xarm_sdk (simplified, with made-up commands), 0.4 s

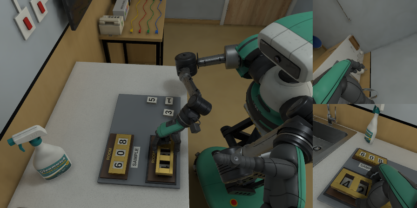R 521 81 68, 10 34 -93, 96 -29 -1, 36, tips 15 13 124, 15 82 125, 7 45 63, -10 43 56, -22 42 51. L 515 401 497, 100 -1 8, -3 -95 30, 96, tips 15 12 123, 21 -106 124, 4 -106 125, -13 -107 122, -28 -104 102. Base. Camera 641 479 823, -14 -63 -76, -98 21 0
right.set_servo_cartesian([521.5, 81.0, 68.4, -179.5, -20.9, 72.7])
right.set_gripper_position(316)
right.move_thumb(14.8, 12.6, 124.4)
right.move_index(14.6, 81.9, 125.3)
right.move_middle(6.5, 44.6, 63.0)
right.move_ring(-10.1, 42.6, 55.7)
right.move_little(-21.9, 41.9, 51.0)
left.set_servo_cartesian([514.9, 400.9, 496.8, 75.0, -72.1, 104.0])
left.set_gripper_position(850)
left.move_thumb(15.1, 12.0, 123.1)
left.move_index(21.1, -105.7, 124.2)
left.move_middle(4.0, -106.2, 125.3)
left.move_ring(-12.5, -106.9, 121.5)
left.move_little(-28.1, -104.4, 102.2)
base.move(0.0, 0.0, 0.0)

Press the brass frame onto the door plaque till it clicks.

right.set_servo_cartesian([520.7, 81.2, 62.2, -179.4, -21.3, 73.2])
right.set_gripper_position(184)
right.move_thumb(16.2, 31.0, 122.2)
right.move_index(16.2, 63.9, 123.3)
right.move_middle(6.5, 44.7, 63.0)
right.move_ring(-10.7, 42.1, 56.2)
right.move_little(-21.5, 41.9, 51.0)
left.set_servo_cartesian([514.3, 399.9, 497.4, 74.8, -72.2, 104.2])
base.move(0.1, 0.0, 0.0)
